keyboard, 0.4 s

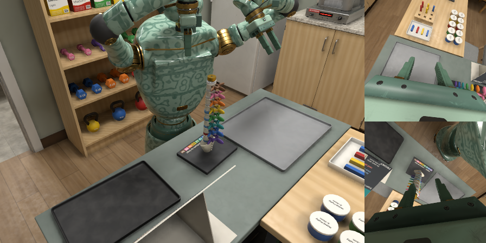R 15 335 893, 1 100 0, -4 0 100, 50. L 337 369 981, 51 73 -46, -67 0 -74, 53. Base. Camera 1503, -1 58 81, 100 1 0

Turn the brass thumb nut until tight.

esc
